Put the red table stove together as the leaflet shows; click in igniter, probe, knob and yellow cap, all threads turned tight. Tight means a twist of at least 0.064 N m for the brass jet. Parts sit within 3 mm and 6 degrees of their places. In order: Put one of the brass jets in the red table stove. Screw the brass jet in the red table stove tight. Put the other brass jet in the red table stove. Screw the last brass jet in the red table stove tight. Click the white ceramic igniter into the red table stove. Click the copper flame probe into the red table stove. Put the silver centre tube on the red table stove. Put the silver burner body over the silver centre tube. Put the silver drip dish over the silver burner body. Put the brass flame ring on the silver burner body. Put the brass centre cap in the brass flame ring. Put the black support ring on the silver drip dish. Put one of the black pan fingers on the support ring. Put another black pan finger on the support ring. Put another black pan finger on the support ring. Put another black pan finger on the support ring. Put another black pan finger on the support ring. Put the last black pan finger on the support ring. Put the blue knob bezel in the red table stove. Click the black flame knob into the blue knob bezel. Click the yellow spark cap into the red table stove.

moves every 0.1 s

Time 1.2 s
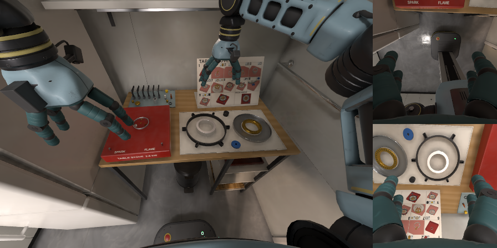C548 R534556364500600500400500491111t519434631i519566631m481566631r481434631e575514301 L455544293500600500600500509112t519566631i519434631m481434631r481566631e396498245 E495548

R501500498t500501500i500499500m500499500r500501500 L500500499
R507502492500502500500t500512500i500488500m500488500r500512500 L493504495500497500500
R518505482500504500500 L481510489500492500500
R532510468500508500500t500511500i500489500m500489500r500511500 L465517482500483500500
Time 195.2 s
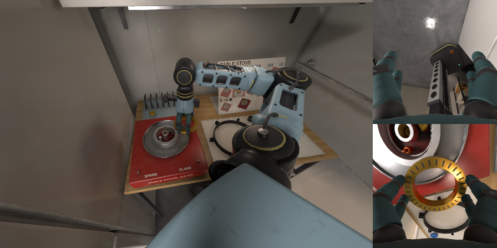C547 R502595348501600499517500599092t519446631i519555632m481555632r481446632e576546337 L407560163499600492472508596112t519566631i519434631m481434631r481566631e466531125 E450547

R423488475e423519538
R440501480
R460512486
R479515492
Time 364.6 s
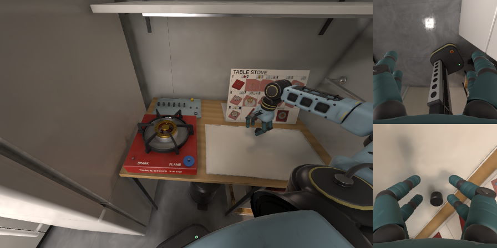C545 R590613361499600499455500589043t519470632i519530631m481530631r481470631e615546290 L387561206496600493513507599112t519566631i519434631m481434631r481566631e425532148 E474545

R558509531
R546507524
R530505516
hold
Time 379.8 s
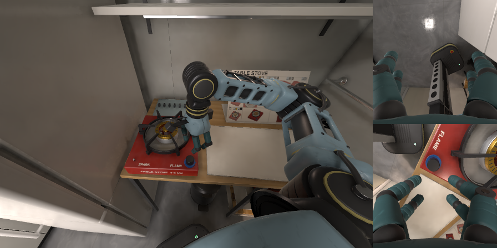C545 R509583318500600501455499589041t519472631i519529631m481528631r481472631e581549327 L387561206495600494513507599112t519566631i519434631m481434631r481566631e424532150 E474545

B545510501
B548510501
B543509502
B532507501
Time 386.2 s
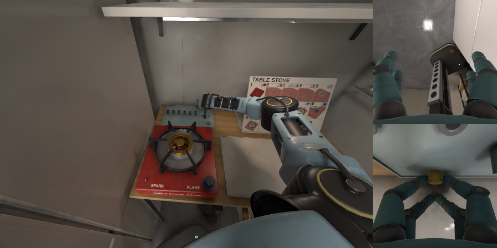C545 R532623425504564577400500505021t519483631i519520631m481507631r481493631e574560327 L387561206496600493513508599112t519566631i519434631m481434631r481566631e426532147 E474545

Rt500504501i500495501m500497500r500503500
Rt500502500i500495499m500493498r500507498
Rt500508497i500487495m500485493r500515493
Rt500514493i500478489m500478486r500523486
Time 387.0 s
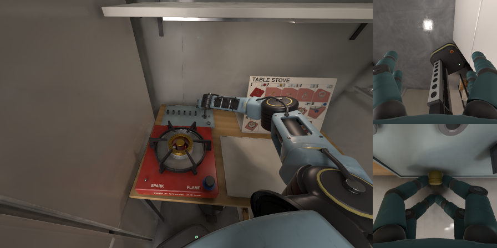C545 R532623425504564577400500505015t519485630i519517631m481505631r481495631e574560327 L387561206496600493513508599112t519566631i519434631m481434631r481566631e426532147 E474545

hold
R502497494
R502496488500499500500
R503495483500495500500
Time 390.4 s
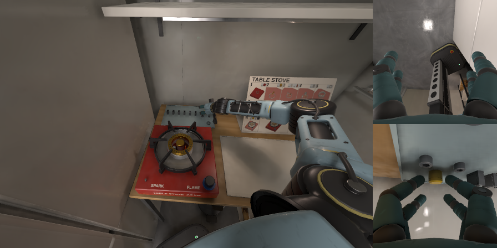C545 R533623413477564574404500470030t519477631i519524631m481523632r481477631e591557319 L387561206496600493513508599112t519566631i519434631m481434631r481566631e425532147 E474545

R500500502485500495500
R499499504478500493500
R498499504476500492500
R497499504474500492500
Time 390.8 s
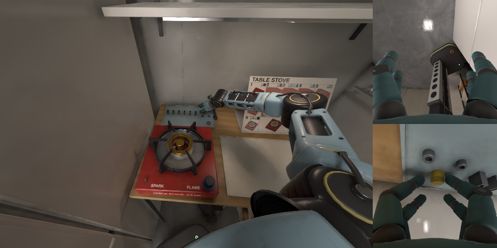C545 R534624414483579558404501471030t519477631i519524631m481523632r481477631e586553323 L387561206496600493513508599112t519566631i519434631m481434631r481566631e425532147 E474545

R497499503474500493500
R497500503474500493500
R497500502475499493500
R497501500481499495500
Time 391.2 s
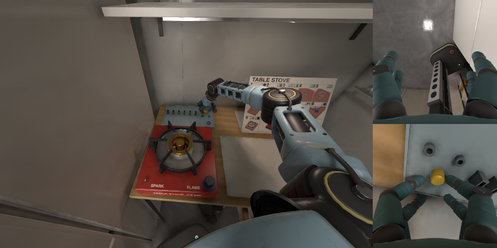C545 R533624415490593535404500471030t519477631i519524631m481523632r481477631e572554328 L387561206496600493513508599112t519566631i519434631m481434631r481566631e426532147 E474545

R497500499
hold
hold
hold
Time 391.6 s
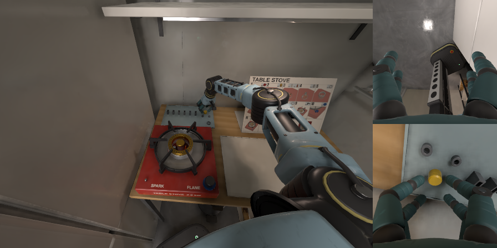C545 R533624415491596528405500470030t519477631i519524631m481523632r481477631e565555330 L387561206496600493513507599112t519566631i519434631m481434631r481566631e426532147 E474545

hold
R500500499
R500501498t500504500i500495500m500494499r500505500
hold
Rt500504500i500495500m500494500
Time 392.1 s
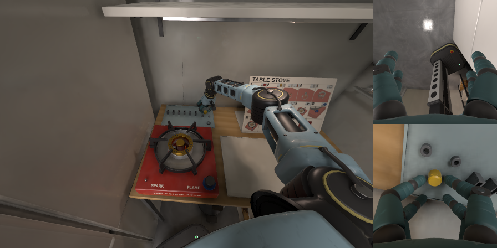C545 R533625414491596528405500470025t519479631i519521631m481520631r481479631e565555330 L387561206496600493513508599112t519566631i519434631m481434631r481566631e426532147 E474545

Rt500504500i500495500m500495500r500505500
Rt500504500i500495500m500496500r500504500
Rt500504500i500495500m500495500r500504500
Rt500499500i500500499m500495500r500504500
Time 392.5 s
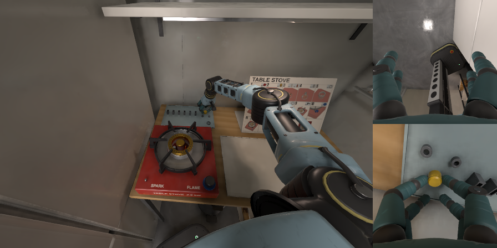C545 R533625414491595528405500470019t519482631i519518631m481515631r481484631e565555330 L387561206496600493513508599112t519566631i519434631m481434631r481566631e426532147 E474545

Ri500500499m500495500r500504500
Rm500495500r500504500
Rm500495500r500504500
Rm500495500r500504500
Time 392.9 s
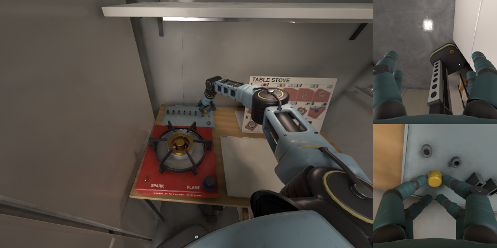C545 R533625414491596528405500470021t519481631i519518631m481509631r481488631e566555330 L387561206496600493513508599112t519566631i519434631m481434631r481566631e426532147 E474545

Rm500495500r500504500
Ri500501500r500504500
Rr500504500
Rm500499500r500503500
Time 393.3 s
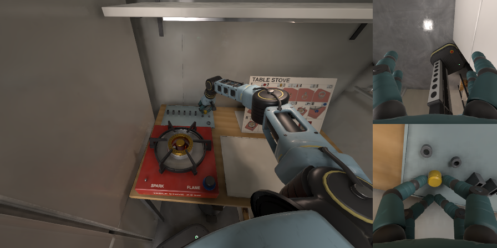C545 R533625414491596528405500470021t519481631i519519631m481506631r481492631e566555330 L387561206496600493513508599112t519566631i519434631m481434631r481566631e426532147 E474545

Rt500506498i500491497m500491495r500508496
Rt500511496i500482493m500482490r500516491
Rt500500501i500501500m500498499r500502499
Rt500504499i500494498m500491496r500509496
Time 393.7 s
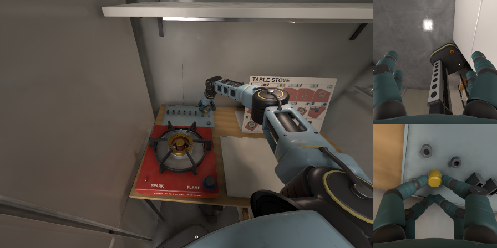C545 R533625414491596528405500470017t519483630i519516630m481505631r481493631e566555330 L387561206496600493513508599112t519566631i519434631m481434631r481566631e426532147 E474545

Rt500510496i500486494m500483491r500517491
Rt500515494i500479491m500478487r500523487
Rt500513494
Rt500512495m500478487r500522488
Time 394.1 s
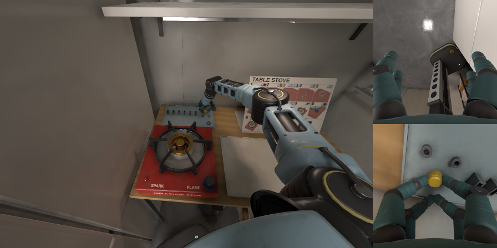C545 R533625414491596528405500470016t519484630i519516630m481504631r481494630e566555330 L387561206496600493513508599112t519566631i519434631m481434631r481566631e426532147 E474545

hold
hold
R499485496
R495470491e513481499
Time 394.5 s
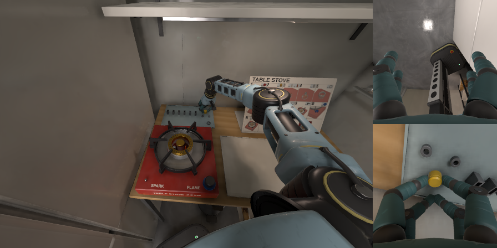C545 R533624414491596528405500470016t519484630i519516630m481504631r481494631e566554329 L387561206496600493513508599112t519566631i519434631m481434631r481566631e426532147 E474545

R486459476
R475455460
R467457446
R461458438
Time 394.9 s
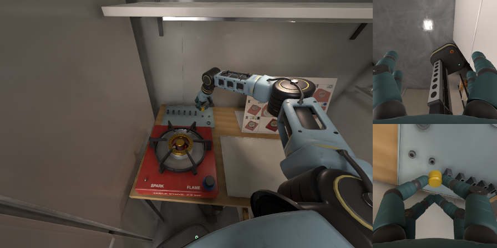C545 R525610403491595529404500470016t519484630i519516630m481504631r481494631e575546327 L387561206496600493513508599112t519566631i519434631m481434631r481566631e426532147 E474545

R458461434
R456464432e512480493
R455467431
R455469430
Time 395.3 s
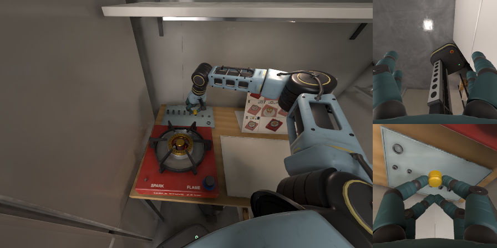C545 R511599383491595529404500470016t519484630i519516630m481504631r481494631e580540325 L387561206496600493513508599112t519566631i519434631m481434631r481566631e425532147 E474545

R454471429499498500500
R453472429499494500500
R451474429499485500500e483482503
R450475428499475500500
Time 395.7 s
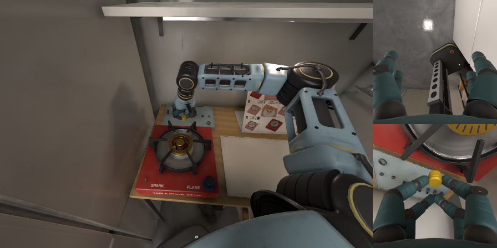C545 R498591364490595529406500466016t519484630i519516630m481504631r481494631e577535326 L387561206496600493513508599112t519566631i519434631m481434631r481566631e426532148 E474545

R449476427499465500500
R449478425499459500500
R449481424499455500500
R449485422499453500500e465490505
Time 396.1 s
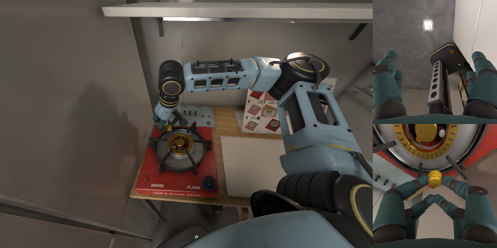C545 R480584339479595521430501428016t519484630i519516630m481504631r481494631e569531327 L387561206496600493513508599112t519566631i519434631m481434631r481566631e426532148 E474545

R450490421499453501500e460491504
R451496420499456501500e454493503
R454506420499463501500e449497502
R457518423499471501500e445501500
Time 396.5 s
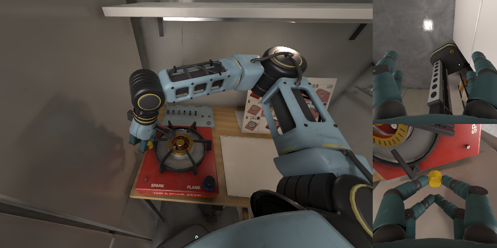C545 R465583315472596510468501405016t519484630i519516630m481504631r481494631e556528328 L387561206496600493513508599112t519566631i519434631m481434631r481566631e426532148 E474545

R465534435499481501500
R474546449
R484550467
R492545482
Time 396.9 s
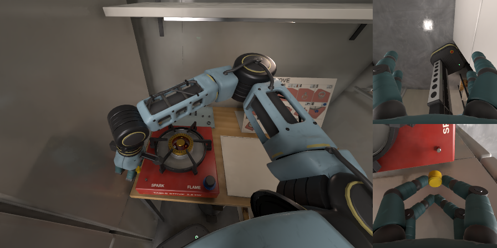C545 R456597301471596507479500402016t519484630i519516630m481504631r481494631e542531328 L387562206496600493513507599112t519566631i519434631m481434631r481566631e426532148 E474545

R498532491
hold
hold
hold
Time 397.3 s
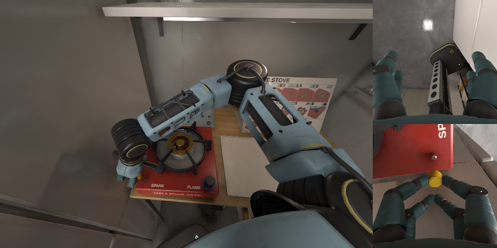C545 R456603299471595506480500402016t519484630i519516630m481504631r481494631e539535329 L387561206496600493513508599112t519566631i519434631m481434631r481566631e426532148 E474545

hold
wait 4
R502500501
hold
hold
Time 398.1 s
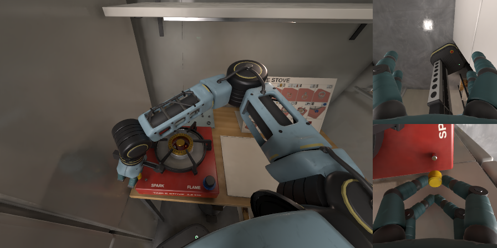C545 R456603299471595506480500402016t519484630i519516630m481504631r481494631e540535329 L387561206496600493513507599112t519566631i519434631m481434631r481566631e426532148 E474545

hold
hold
R509500498
R516502496
R519505496
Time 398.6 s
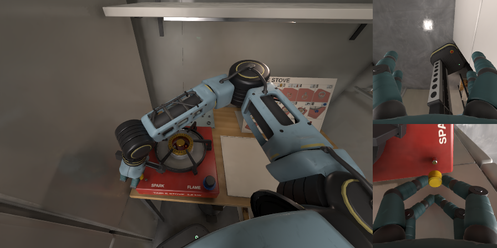C545 R458603299470595506480500402016t519484630i519516630m481504631r481494631e541536329 L387562206496600493513507599112t519566631i519434631m481434631r481566631e426532148 E474545

R517508497
R511509498
R506508499
R503507499
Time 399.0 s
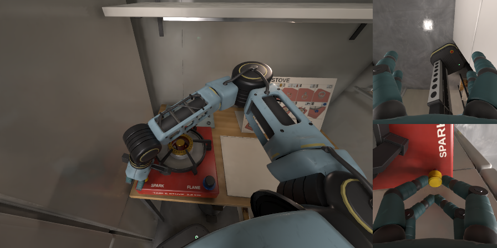C545 R461606298470595506480500402016t519484630i519516630m481504631r481494631e544537330 L387561206496600493513507599112t519566631i519434631m481434631r481566631e426532148 E474545

R502506499
hold
hold
hold
hold
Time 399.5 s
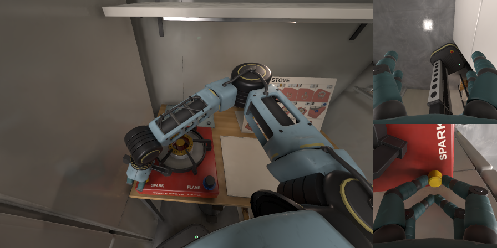C545 R461607298471595506480500402016t519484630i519516630m481504631r481494631e544537330 L387561206496600493513507599112t519566631i519434631m481434631r481566631e426532148 E474545

R501502500e498497499
R501504500t500508497i500484493m500483491r500517491
Rt500503499i500494498m500494497r500506497
Rt500499500i500501500m500501500r500499500
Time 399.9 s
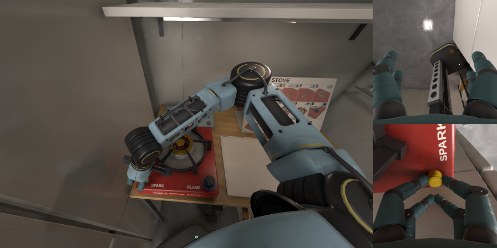C545 R461608298471595506480500402017t519483630i519517630m481505631r481493631e543537330 L387562206496600493513507599112t519566631i519434631m481434631r481566631e426532148 E474545

Rt500497500i500503500m500503500r500497500
Rt500495500i500505500m500505500r500495500
hold
Rt500498500m500507500r500493500
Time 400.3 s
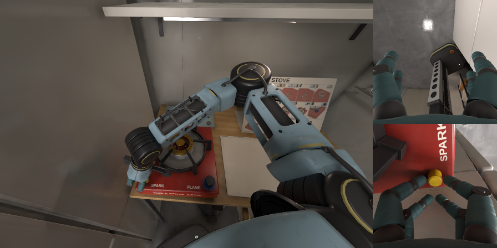C545 R461609298471595506480500402026t519479630i519521630m481509631r481489631e543537330 L387562206496600493513507599112t519566631i519434631m481434631r481566631e426532148 E474545

Rt500502500i500499500m500511500r500491500
R502498499t500502501i500498501m500510500r500492500
R501491499t500501501r500494500
R501484499t500503501i500497501m500495500r500504500
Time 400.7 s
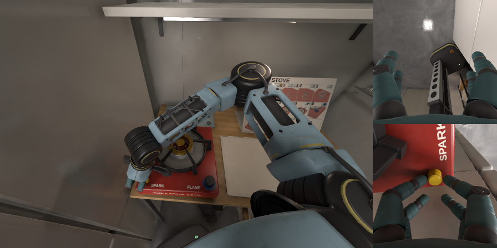C545 R461607298471595506480500402023t519480631i519520631m481519631r481481631e543537330 L387561206496600493513507599112t519566631i519434631m481434631r481566631e426532148 E474545

R501485499t500504500i500496500m500495500r500504500
Rt500504500i500495500
Rt500505500i500495500m500495500r500505500
Rt500504500i500495500m500495500
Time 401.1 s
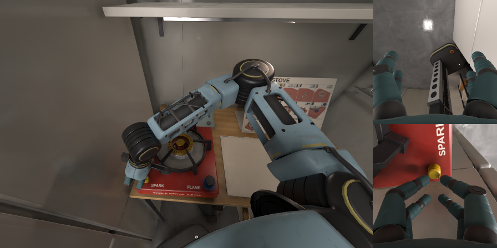C545 R461604298471595506480500402013t519486631i519515631m481513631r481486631e544535329 L387562206496600493513507599112t519566631i519434631m481434631r481566631e426532148 E474545

Rt500504500i500495500m500495500r500504500
Rt500505500i500495500m500495500r500505500
Ri500495500m500495500
Rt500504500i500495500m500495500r500505500
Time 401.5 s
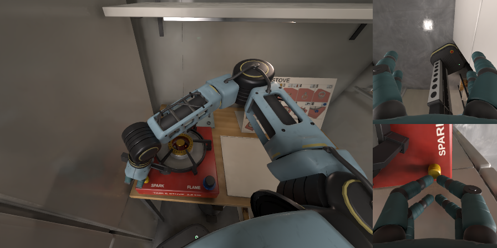C545 R461604298471595506480500402002t519491631i519510631m481507631r481491631e544535329 L387562206496600493513507599112t519566631i519434631m481434631r481566631e426532148 E474545

Rt500505500i500495500r500505500
Ri500495500
Rt500503499i500495498m500493497r500506498
R501502500t500508496i500486493m500485493r500514493
R501505500t500504498i500494497m500493497r500506497
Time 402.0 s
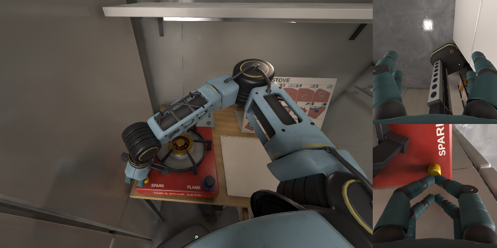C545 R461604298471595506480500402000t519494631i519506631m481505631r481493631e544535329 L387562206496600493513507599112t519566631i519434631m481434631r481566631e426532148 E474545

R501508500t500503499i500495498
R500510500t500508497i500488495m500486494r500513494
R500513500t500513494i500480489m500479488r500521488
R500513500t500514493i500478488m500477487r500523487
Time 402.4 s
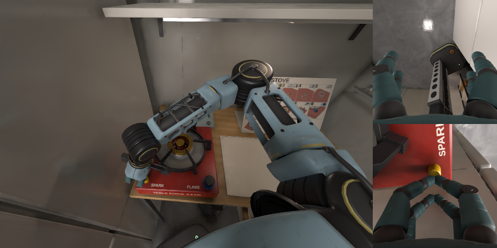C545 R461605299471595506480500402000t519494630i519506630m481504631r481493631e543536330 L387562206496600493513507599112t519566631i519434631m481434631r481566631e425532148 E474545

Rr500523487
Rm500478486
hold
hold
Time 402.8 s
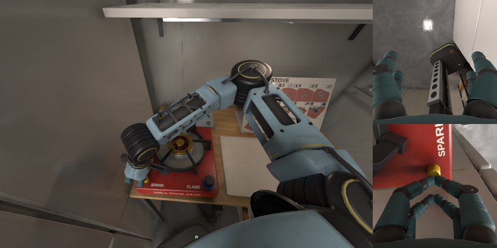C545 R461605299471596506480500402000t519495630i519505630m481504631r481494631e542536330 L387562206496600493513507599112t519566631i519434631m481434631r481566631e425532148 E474545

R501506501
R502500501i500480489m500479487
R502499501t500507496i500488493m500487492r500514492
Rt500494500i500504499m500504498r500498498
Rt500485501i500515501m500516500r500486500
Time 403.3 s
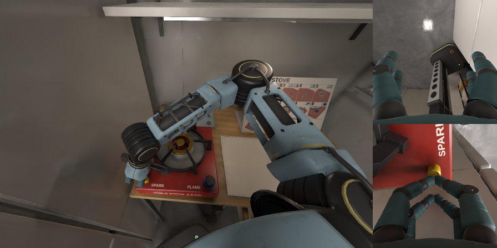C545 R461605298471596506480500402000t519494630i519506630m481505631r481493631e544536330 L387561206496600493513507599112t519566631i519434631m481434631r481566631e426532148 E474545

Rt500485501i500516501m500516500r500485500
Rm500514501r500487501
hold
hold
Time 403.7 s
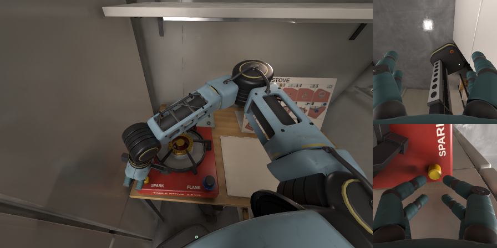C545 R461605298471595506480500402025t519479631i519521631m481520631r481479631e544536330 L387561206496600493513507599112t519566631i519434631m481434631r481566631e426532148 E474545

Rm500501500
R502503500
R502507499
R502510499
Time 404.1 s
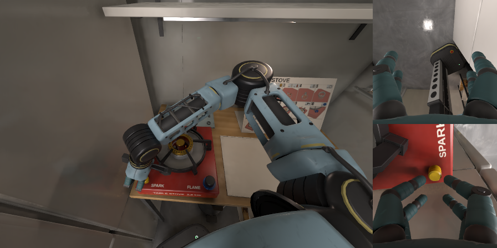C545 R461606298471595506480500402026t519479631i519522631m481521631r481478631e544536330 L387561206496600493513507599112t519566631i519434631m481434631r481566631e426532148 E474545

R501511499
hold
R502505500
R502502500
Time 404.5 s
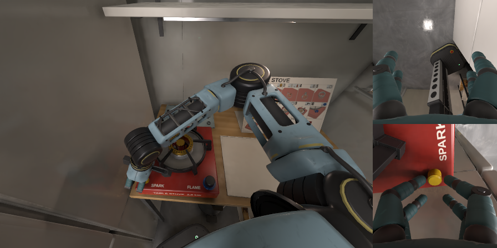C545 R461609298471595506480500402026t519479631i519522631m481521631r481478631e543537330 L387561206496600493513507599112t519566631i519434631m481434631r481566631e426532148 E474545

Rt500504500i500496500m500495500r500505500
hold
Rt500504500i500496500m500495500
Rt500504500i500496500m500496500r500504500
